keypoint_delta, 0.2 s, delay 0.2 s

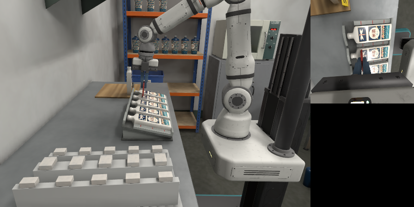R -47 256 922, -7 100 0, 100 7 1, 4. Base. Camera 383, 1 35 94, 100 -2 0

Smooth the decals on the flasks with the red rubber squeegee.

R499504500503500499494500499 B500500500
